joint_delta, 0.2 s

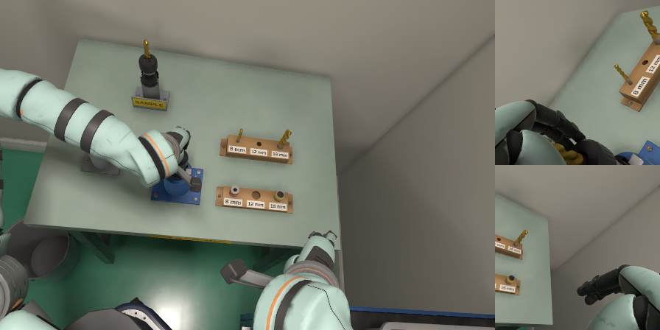R joints 142 63 -79 111 -115 111 -137, 424 -74 356, 0 0 -100, 100 0 0, 81, tips 13 -10 103, 18 89 104, 3 90 105. L joints 112 80 -84 128 109 -108 135, 479 227 168, -1 -1 -100, -89 -46 2, 47, tips 13 -9 105, 18 -69 106, 3 -69 105. Torso joints 190. Base. Camera 250 -2 875, 41 14 -90, 66 -73 18

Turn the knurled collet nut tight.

R499500500501500500501500 L607410376439649367809494t500496500i500504500m501504500 B500500500
